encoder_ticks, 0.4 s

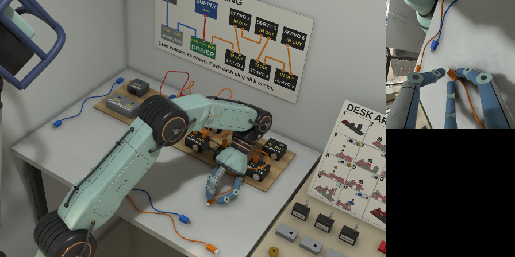R joints 20 33 73 -8 106 -16, 383 -181 22, -72 5 -69, 69 -4 -72, 25, tips 0 -20 146, 18 10 147, -17 10 146. Torso joints 56. Base. Camera -564 -673 1152, 66 40 -64, 56 -83 5
2270,2424,2878,1958,3253,1865,25,0,-20,146,18,10,147,-17,10,146,56,0,0,2048

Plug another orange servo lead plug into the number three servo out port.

2271,2427,2882,1958,3245,1865,19,0,-16,146,13,8,146,-13,8,146,56,0,0,2048
